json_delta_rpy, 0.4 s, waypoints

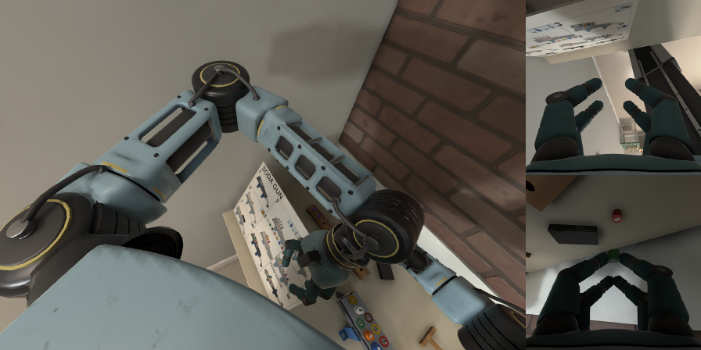R 524 -212 951, 31 -54 -78, 87 49 1, 12, tips 18 -13 131, 19 15 131, -19 6 130, -19 -6 130. L 213 10 1198, -24 24 -94, -72 -69 0, 30, tips 18 23 131, 19 -23 131, -19 -23 131, -19 23 131. Base. Camera 118 37 1616, 52 31 -80, 50 -86 0

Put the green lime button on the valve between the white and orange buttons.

{"right": {"position": {"x": -89.0, "y": -2.4, "z": 40.8}, "rotation": {"roll": -0.5, "pitch": 0.3, "yaw": -35.7}, "grip": 0.00, "thumb": {"thumb_x": 0.0, "thumb_y": 6.8, "thumb_z": -2.9}, "index": {"index_x": 0.0, "index_y": -10.8, "index_z": -4.1}, "middle": {"middle_x": 0.0, "middle_y": -7.9, "middle_z": -4.0}, "ring": {"ring_x": 0.0, "ring_y": 7.8, "ring_z": -4.0}}, "left": {"position": {"x": 0.2, "y": -0.1, "z": 0.0}, "rotation": {"roll": 0.0, "pitch": -0.1, "yaw": 0.0}, "thumb": {"thumb_x": 0.0, "thumb_y": -0.1, "thumb_z": 0.0}, "index": {"index_x": 0.0, "index_y": -0.1, "index_z": -0.1}, "middle": {"middle_x": 0.0, "middle_y": 0.8, "middle_z": -0.8}, "ring": {"ring_x": 0.0, "ring_y": -0.1, "ring_z": 0.0}}, "base": {"forward": 0.1, "left": 0.1, "turn_left": 0.0}}
